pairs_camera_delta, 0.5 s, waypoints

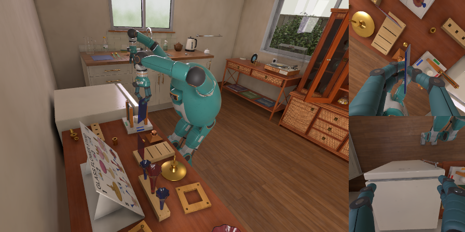R -340 -432 1482, -8 86 51, 51 47 -72, 126, tips 0 -75 146, 12 74 147, -12 74 147. L -179 -86 1014, -5 88 46, -90 -24 36, 0, tips 0 6 145, 12 -8 146, -12 -7 146. Base. Camera 737, 8 -86 -51

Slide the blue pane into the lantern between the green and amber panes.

R: position x=+0 y=+0 z=+0 rotation rx=-0.1 ry=-0.1 rz=+0.0 index index_x=+0 index_y=+0 index_z=+0 middle middle_x=+0 middle_y=+0 middle_z=+0 | L: position x=-40 y=-99 z=+63 rotation rx=-2.9 ry=+30.6 rz=+14.5 thumb thumb_x=+0 thumb_y=-26 thumb_z=-17 index index_x=+0 index_y=+21 index_z=-11 middle middle_x=+0 middle_y=+22 middle_z=-12 | base forward=+0 left=+0 turn_left=+0.0
